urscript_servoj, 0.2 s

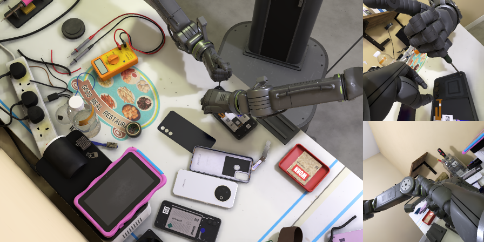R joints 20 54 -73 109 44 34 79, 371 -48 130, -6 99 9, 99 5 16, 0, tips 59 78 67, 19 36 49, 5 34 43, -10 33 39, -23 30 41. L joints 66 18 -98 82 102 -30 -44, 455 -99 38, 0 -21 -98, 0 98 -21, 6, tips 12 -26 105, 13 -52 105, 5 -37 62, -8 -34 56, -18 -33 50. Torso joints 718. Base. Camera 1045 67 1380, -36 -16 -92, -34 94 -3
servoj([0.3469, 0.9372, -1.2710, 1.9005, 0.7718, 0.5919, 1.3787]) # right
rq_move(255) # right
set_thumb([0.059, 0.078, 0.067]) # right
set_index([0.019, 0.036, 0.049]) # right
set_middle([0.005, 0.034, 0.043]) # right
set_ring([-0.010, 0.033, 0.039]) # right
set_little([-0.023, 0.030, 0.041]) # right
servoj([1.1508, 0.3170, -1.7129, 1.4304, 1.7848, -0.5151, -0.7739]) # left
rq_move(236) # left
set_thumb([0.012, -0.026, 0.105]) # left
set_index([0.013, -0.052, 0.105]) # left
set_middle([0.005, -0.037, 0.062]) # left
set_ring([-0.008, -0.034, 0.056]) # left
set_little([-0.018, -0.033, 0.050]) # left
set_torso([0.718])
set_base([0.000, 0.000, 0.0000])

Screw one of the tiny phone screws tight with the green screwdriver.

servoj([0.1289, 0.8588, -1.0758, 1.9508, 1.0286, 0.5547, 1.0198]) # right
set_thumb([0.054, 0.081, 0.067]) # right
set_index([0.019, 0.037, 0.047]) # right
set_middle([0.005, 0.037, 0.044]) # right
set_ring([-0.010, 0.035, 0.039]) # right
set_little([-0.024, 0.031, 0.040]) # right
set_thumb([0.012, -0.026, 0.104]) # left
set_index([0.013, -0.053, 0.105]) # left
set_middle([0.005, -0.037, 0.063]) # left
set_base([0.000, 0.000, -0.0002])
